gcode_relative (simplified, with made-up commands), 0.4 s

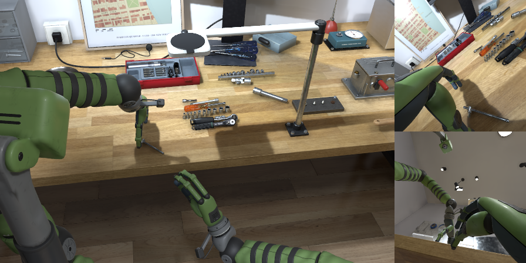R 423 131 790, 16 96 22, -10 -21 97, 26, tips 15 21 147, 23 62 144, 6 61 143. L 476 321 838, -3 2 -100, -80 -60 1, 97, tips 15 15 143, 23 -97 144, 6 -97 144. Camera -140 -351 1628, 60 45 -66, 60 -80 0

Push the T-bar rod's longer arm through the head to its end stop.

T1 G91 G1 X0.0 Y0.0 Z0.0 A0.0 B0.0 C0.0 S26.1
T2 G91 G1 X-2.3 Y-14.0 Z0.1 A0.5 B-1.0 C15.1 S98.0
